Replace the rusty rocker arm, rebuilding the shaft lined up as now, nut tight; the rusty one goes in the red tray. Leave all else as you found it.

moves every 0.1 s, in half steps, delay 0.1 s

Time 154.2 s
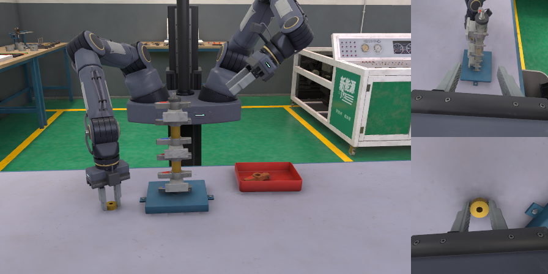C519 R431636485500600500580500559030e406530542 L516553500424564494492500600062e557486577

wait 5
R500486502
R500470502
R502444502500494500500
R506426503500488500500
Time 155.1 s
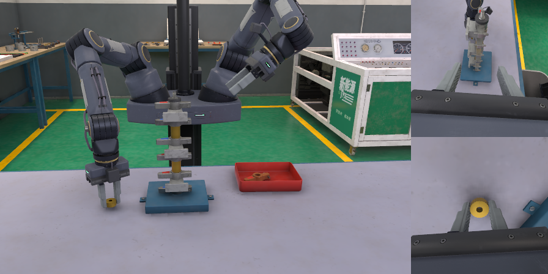C519 R431633485500600500580500560030e406528543 L516553500424564494492500600062e557486577

R510420505500478500500
R513428507500470500500
R515436509500466500500
R517434509500462500500
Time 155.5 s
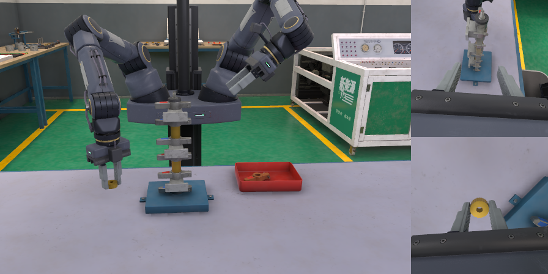C519 R433618486500600500569500572030e405519546 L516553501424564494492500600062e557486577

R519430508500460500500
R519432508500460500500
R517432509500462500500
R517432509500460500500
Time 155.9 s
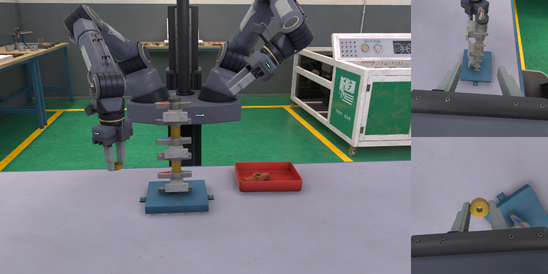C519 R437604487500600500546500589030e404511549 L516553500424564494492500600062e557486577

R517434509500462500500
R519430508500460500500e497482512
R517432509500460500500
R515432509500460500500
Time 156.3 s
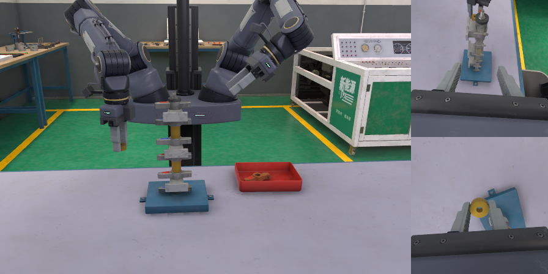C519 R441590488500600500519500598030e404505552 L516553501424564494492500600062e557486577

R517432509500462500500
R519432508500462500500
R519432508500460500500
R517434509500460500500
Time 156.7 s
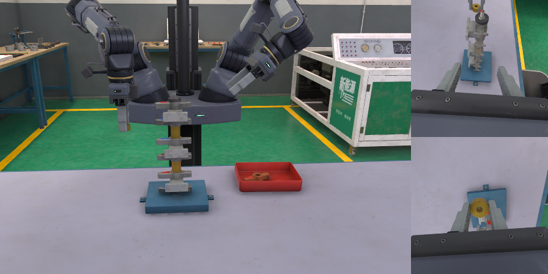C519 R444577490500600500492500600030e404501555 L516553501424564494492500600062e557486577

R519430508500460500500
R519432508500460500500
R519434508500462500500
R519438508500462500500
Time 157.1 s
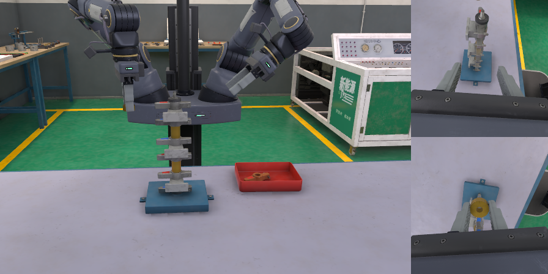C519 R448561491500600500460500592030e407497558 L516553501424564494492500600062e557486577

R523442510500460500500
R527448510500460500500
R535460511500462500500
R541470511500460500500
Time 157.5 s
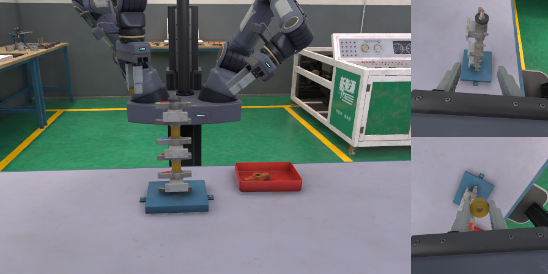C519 R454551493500600500436500577030e410495558 L516553501424564494492500600062e557486577

R549482512500460500500
R555488513500460500500
R561498515500460500500e529514482
R563504513500462500500e533516483
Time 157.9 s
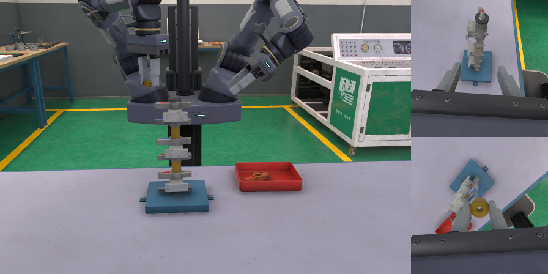C519 R463548495500600500419499559030e415495557 L516553500424564494492500600062e557486577

R561508513500464498500e533516483
R555508513500468498500
R541506511500474498500
R525502508498484500500
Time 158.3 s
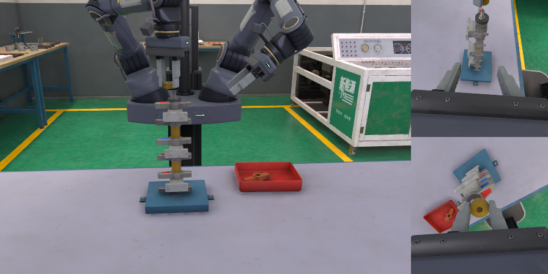C519 R476550497500600501407500536030e422498553 L516553501424564494492500600062e557486577

R510500505
R504498504500498500500
hold
hold
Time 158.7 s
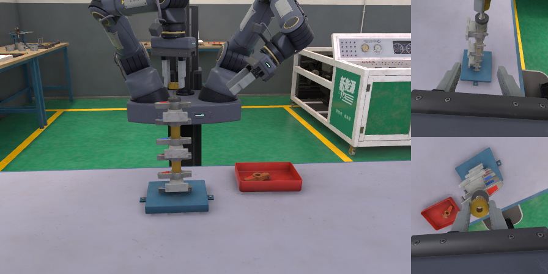C519 R478550497500600500405500532030e423498553 L516553501424564494492500600062e557486577

R496506502
R494512502
R496516502 L498498502
R498516502
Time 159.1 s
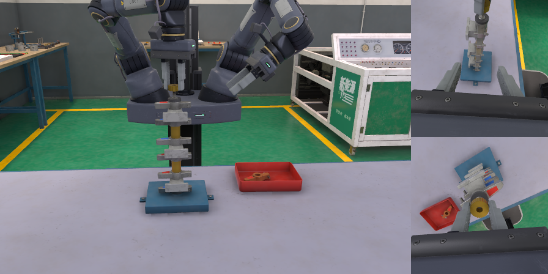C519 R478552497500600500405500532030e423499553 L516553501424564494492500600062e557486577

R498516502
R498514502
R498508502
hold
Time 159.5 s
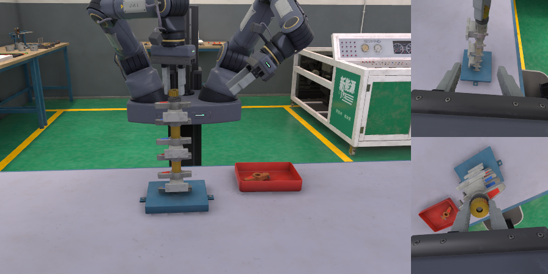C519 R478556498500600501405500532030e422499552 L516553501424564494492500600062e557486577

hold
R498500502500522500500
R498502502500548500500
R498502502500576500500
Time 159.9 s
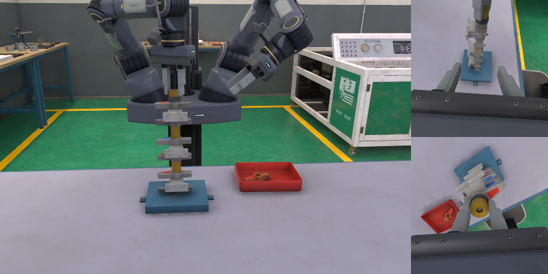C519 R478556498500600501409500542030e422499553 L516553501424564494492500600062e557486577

R498500502500596500500
R498502502500608500500
R498502502500610500500e508494503
R498502502500610500500
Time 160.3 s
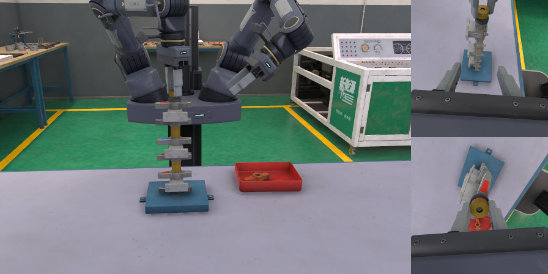C519 R478556498500600500455500589030e423496555 L516553501424564494492500600062e557486577

R498502502500612500500
R498502502500610500500
R498502500502612500500
R498502500502612500500
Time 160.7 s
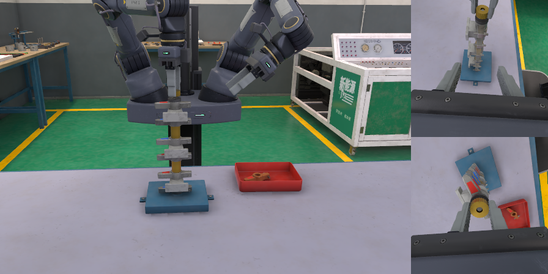C519 R478556498500600500531500595030e425494556 L516553501424564494492500600062e557486577

R498502500500612500500
R498502500500610500500
R498502500500610500500e512496505
R498502500500610500500
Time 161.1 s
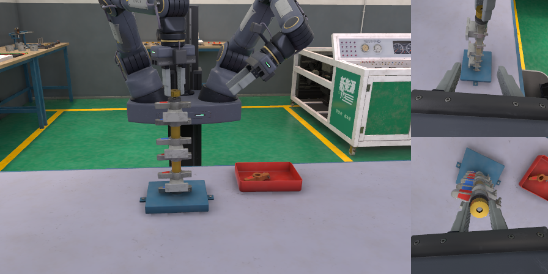C519 R478556498500600500593500537030e429491559 L516553501424564494492500600062e557486577

R498502500500612500500
R498502500500612500500
R498502500500610500500
R496502500500610500500
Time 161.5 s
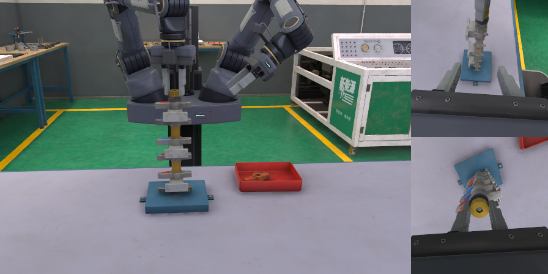C519 R478556498500600500595500469030e431489561 L516553501424564494492500600062e557486577

R496502500500610500500
R496502500500612500500
R496502500500610500500e512496503
R496502500500610500500
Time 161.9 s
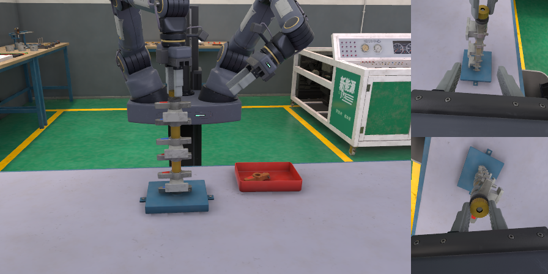C519 R478556498500600500546500411030e435487563 L516553501424564494492500600062e557486577

R496502500500608500500
R496502500500610500500
R496502500500608500500
R496502500500588500500
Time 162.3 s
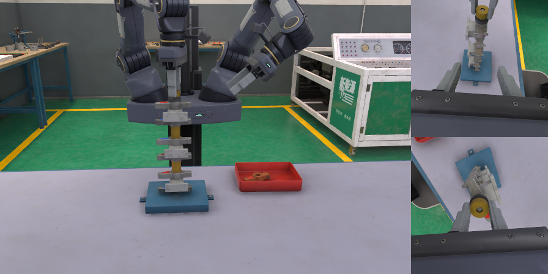C519 R478556498500600500470500405030e438486564 L516553501424564494492500600062e557486577

R496502502500560500512
R496502502500514500500
R496502502500468500500
R496502502500426500500
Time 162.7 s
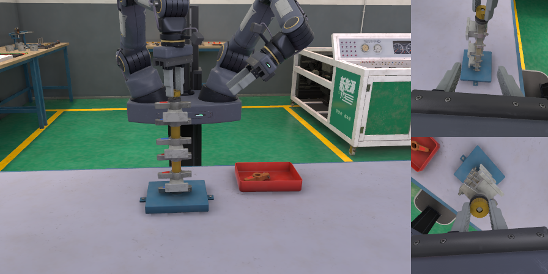C519 R478556498500600500444500417030e440485566 L516553500424564494492500600062e557486577

R496502502500400502500
R500498502500388500500
R500498502500388500500e479512484
R498498502500390500500
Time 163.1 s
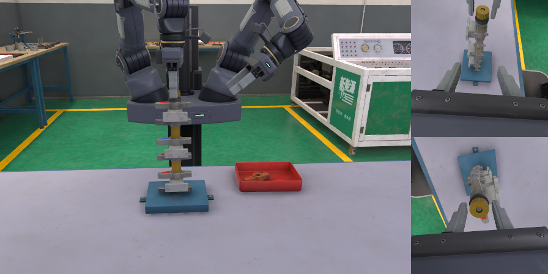C519 R478556497500600500508500400042e438486564 L516553500424564494492500600062e557486577

R498498502500388500500
R498498502500388500500
R498498502500388500500
R498498502500388500500
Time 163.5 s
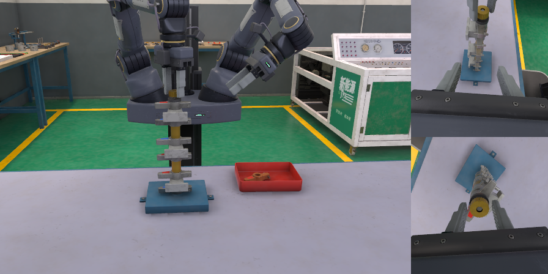C519 R478556498500600500577500436042e434488562 L516553501424564494492500600062e557486577

R500498502500390498500
R500500502500388498500
R498500502500390500500e483518485
R498500502500388500500
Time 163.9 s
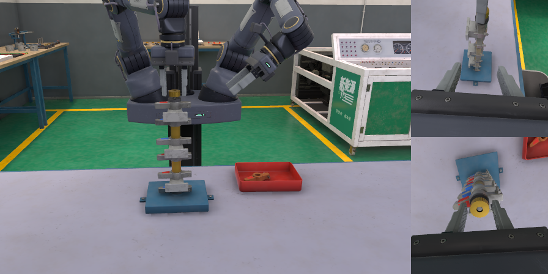C519 R478556497500600500600500509042e430490560 L516553501424564494492500600062e557486577

R498498502500388500500
R498498502498388500500
R500498504498388500500
R498500502500390500500
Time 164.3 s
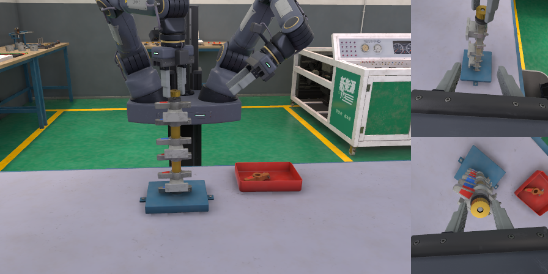C519 R478556497500600500563500578042e427492558 L516553501424564494492500600062e557486577

R498500502500390500500
R498498502500386500500e487520485
R500498504500390500500
R500498502500388500500
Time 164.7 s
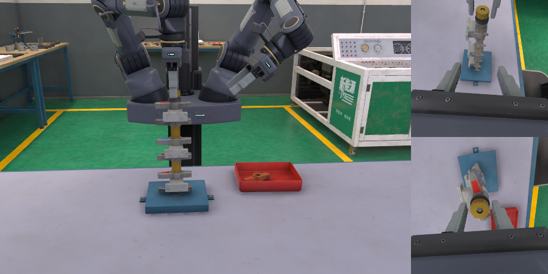C519 R478556498500600501489499599042e425495556 L516553501424564494492500600062e557486577

R498500502498388500500
R498498502498386500500
R498498502500390500500
R500498502500390500500e493522487
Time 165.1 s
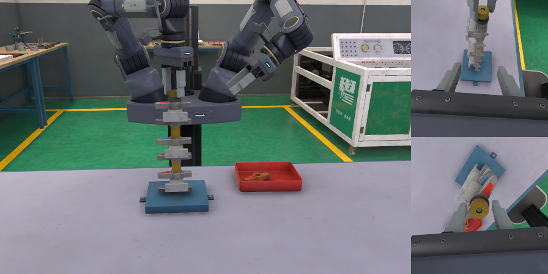C519 R478556498500600500422500562042e423498554 L516553501424564494492500600062e557486577

R498500502500392500460
R498500502500410500460
R498498502500434500460
R500498502500464500500
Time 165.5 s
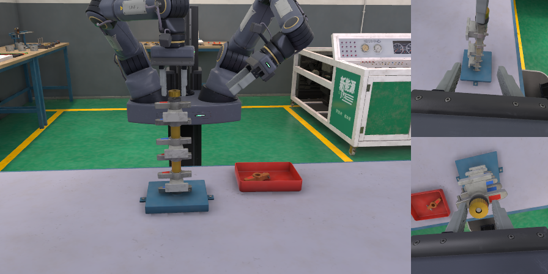C519 R478556497500600500400500498038e421501552 L516553500424564494492500600062e557486577

R498498502500486500468
hold
hold
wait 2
R498498502500522500500
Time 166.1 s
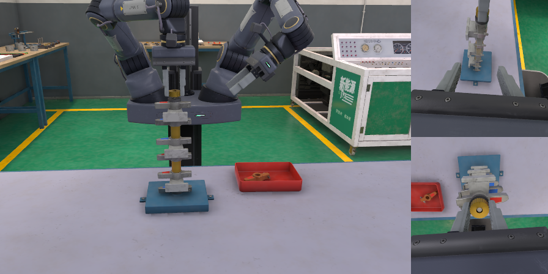C519 R478556498500600500401500488030e421502551 L516553501424564494492500600062e557486577

R498498502500548500500
R498498502500578500500
R498498502500598500500
R498498502500608500500e506492503
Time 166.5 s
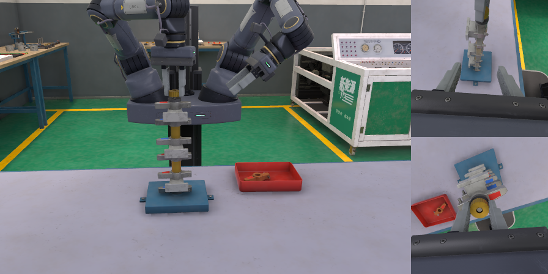C519 R478556498500600500404500527030e422500552 L516553501424564494492500600062e557486577

R498498502500612500500
R498498502500610500500
R498498502500612500500
R498498502500612500500
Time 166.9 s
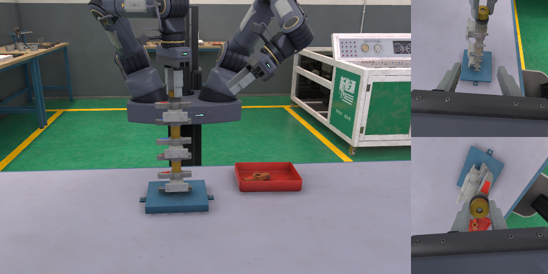C519 R478556498500600500451500587030e423497554 L516553501424564494492500600062e557486577

R498498502500610500500
R498500502500612500500
R498500502500610500500e512494505
R498500500500614500500
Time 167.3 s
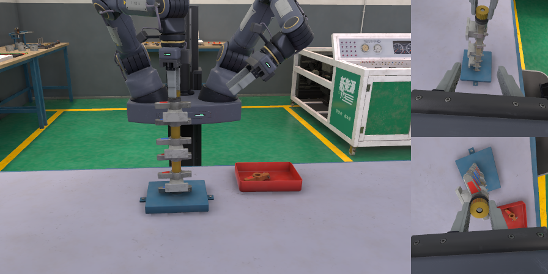C519 R478556498500600500527500596030e425494556 L516553501424564494492500600062e557486577

R498500500500612500500
R498500500500612500500
R498500500500612500500
R498500500500612500500
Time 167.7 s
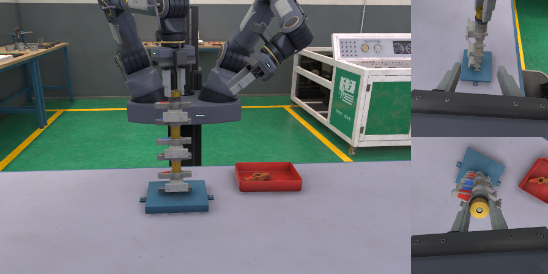C519 R478556498500600500592500539030e429491559 L516553501424564494492500600062e557486577

R498500500500612500500e512494505
R498500500500614500500
R498500500500612500500
R496500500500612500500
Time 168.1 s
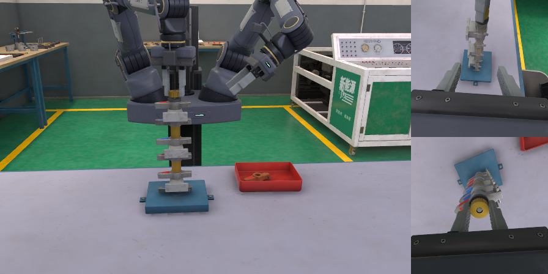C519 R478556498500600500596500471030e431490560 L516553501424564494492500600062e557486577

R496500500500610500500
R496500500500612500500
R496500500500614500500
R496500500500614500500
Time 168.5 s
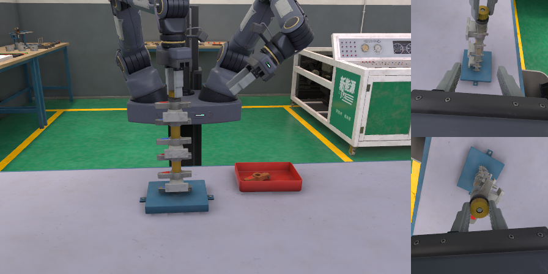C519 R478556498500600501548500412030e434488562 L516553501424564494492500600062e557486577

R496500500500614500500e517496507
R498500500500612502500
R498500500500608502500
R498500500500590500500
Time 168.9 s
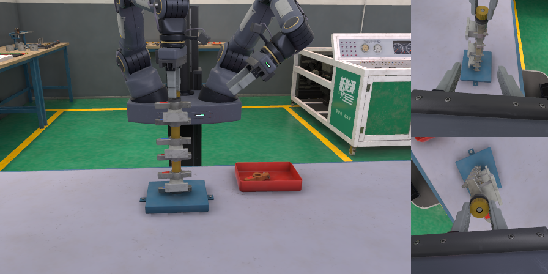C519 R478556498500600501471501404030e438486564 L516553501424564494492500600062e557486577

R496500500500562500512
R496500500500514500500
R496498500500468500500
R498498502500426500500
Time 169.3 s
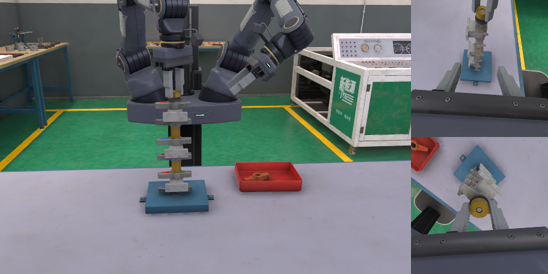C519 R478557497500600500443500418040e441485566 L516553501424564494492500600062e557486577

R500498504500402500500e479510486
R500500504500390500500
R498500502500390500500
R498498502500388500500
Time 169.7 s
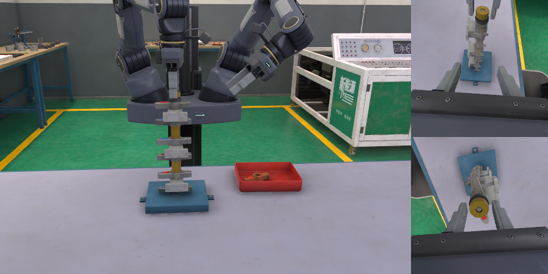C519 R478557498500600501508501400042e437487564 L516553500424564494492500600062e557486577

R498498502500388500500
R498498502500390500500
R498500502500390500500
R498498502500388498500
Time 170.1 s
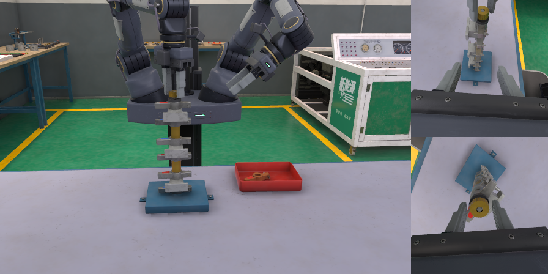C519 R478556498500600500577501436042e434488562 L516553500424564494492500600062e557486577

R498498502500388498500
R498498502500390500500e483516485
R500500502498388500500
R500500502500388500500
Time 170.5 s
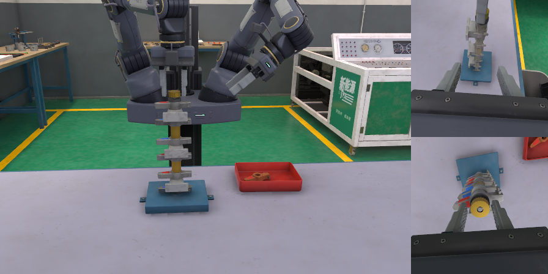C519 R478556497500600500598500519042e429491559 L516553501424564494492500600062e557486577

R500500504500388500500
R498498502500388500500
R498498502500388500500
R498498502500388500500e485518485
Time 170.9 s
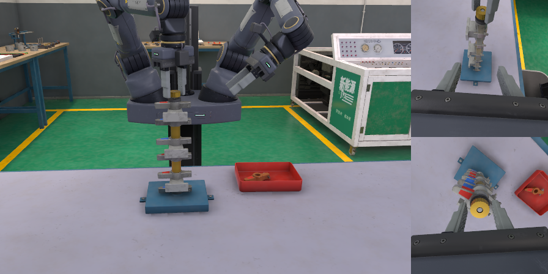C519 R478556498500600501564500577042e427493558 L516553501424564494492500600062e557486577

R498500502498386500500
R498500502498388500500
R500500502500388500500
R498498502500390500500
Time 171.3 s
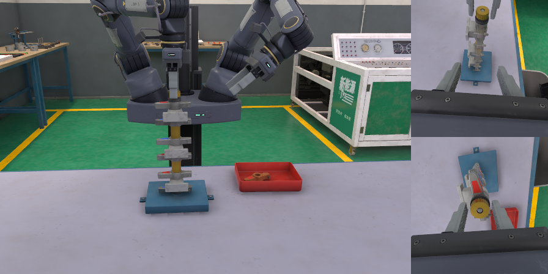C519 R478557498500600500489500599042e424495555 L516553501424564494492500600062e557486577

R498498502500390500500
R498498502500388500500
R500498502500388500500e491522487
R500498502500388498500
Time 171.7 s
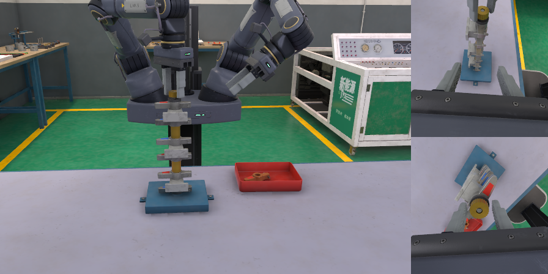C519 R478556497500600501422499563042e423498553 L516553501424564494492500600062e557486577

R498500502500392500460
R498500502498410500460
R500498502498434500460
R498498502500462500500
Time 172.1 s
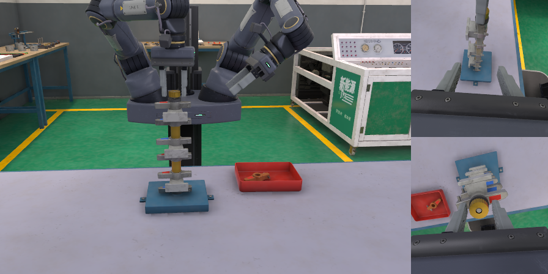C519 R478557497500600500400500498042e421501552 L516553500424564494492500600062e557486577

R498498502500486500463
hold
hold
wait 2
R498500502500524500500
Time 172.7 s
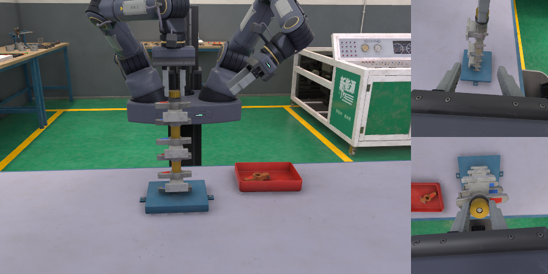C519 R478556497500600500401500487031e421501551 L516553501424564494492500600062e557486577

R498500502500548500500
R498500502500578500500e504498502
R498500502500598500500
R498500502500610500500
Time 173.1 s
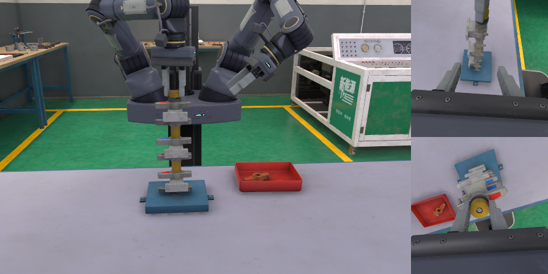C519 R478556497500600500407500537031e422500552 L516553501424564494492500600062e557486577

R498500502500610500500
R498500502500612500500
R498500502500610500500
R498500502500610500500
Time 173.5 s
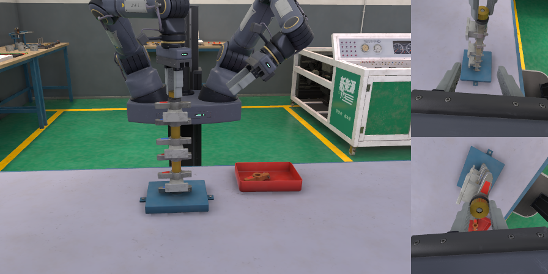C519 R478556498500600500451500587031e423497554 L516553501424564494492500600062e557486577

R498500502500612500500e508494505
R498500502500614500500
R498500502500612500500
R498500500500614500500
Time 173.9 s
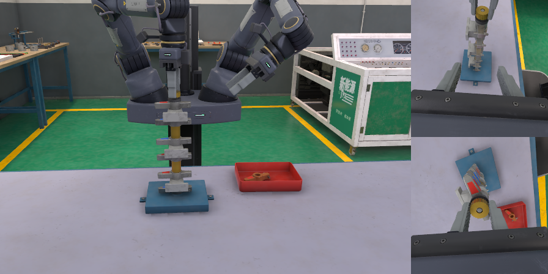C519 R478557498500600500537500593031e426494556 L516553501424564494492500600062e557486577

R498500500500610500500
R498500500500610500500
R498500500500610500500
R498500500500612500500
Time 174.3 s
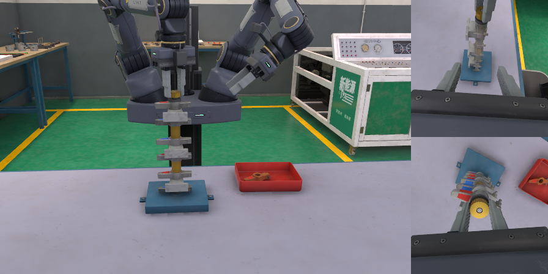C519 R478557498500600501588500548031e428492558 L516553501424564494492500600062e557486577

R498500500500610500500e510494505
R498500500500612500500
R498500500500612500500
R496500500500610500500
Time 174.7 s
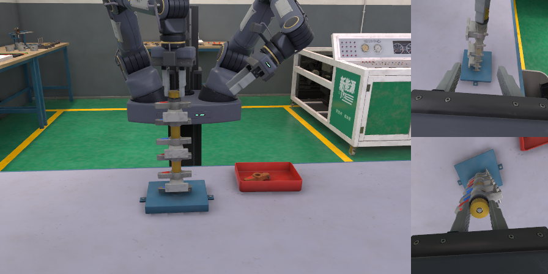C519 R478557498500600501596500472031e431490560 L516553501424564494492500600062e557486577

R496500500500612500500
R496500500500612500500
R496500500500612500500
R496500500500610502500
